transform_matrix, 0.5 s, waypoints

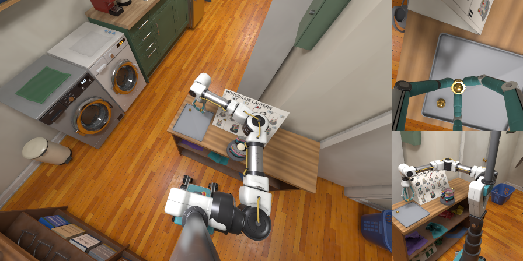R 635 122 106, 1 0 -100, -92 40 -1, 20, tips 0 -15 198, 15 8 199, -15 9 199. Base. Camera 61 15 1012, 40 10 -91, 25 -97 0
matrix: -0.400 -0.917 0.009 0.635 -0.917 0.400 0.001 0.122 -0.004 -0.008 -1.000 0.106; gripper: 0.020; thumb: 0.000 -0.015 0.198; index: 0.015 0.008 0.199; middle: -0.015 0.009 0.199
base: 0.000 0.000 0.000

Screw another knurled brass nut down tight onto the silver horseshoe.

matrix: 0.236 -0.972 -0.006 0.538 -0.972 -0.236 0.003 0.014 -0.004 0.005 -1.000 0.153; gripper: 0.005; thumb: 0.000 -0.008 0.196; index: 0.006 0.003 0.195; middle: -0.007 0.003 0.195
